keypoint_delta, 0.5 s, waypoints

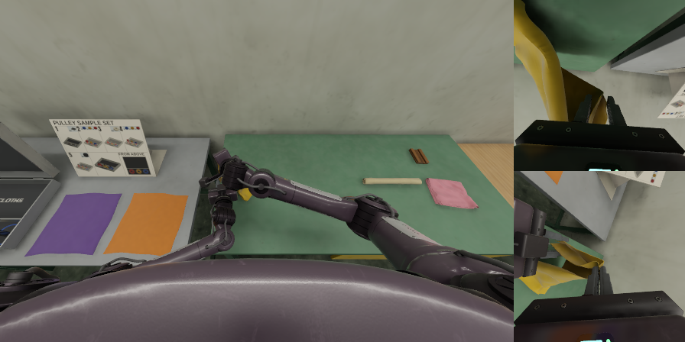R -129 523 397, -34 61 71, -42 -78 47, 2. L -153 660 396, -18 29 94, -98 0 -18, 28. Base. Head 0 56. Camera 1642, 0 83 56, 100 0 0

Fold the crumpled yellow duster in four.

R500500500498496502502503498 L502501499505498501479498498 B500500500
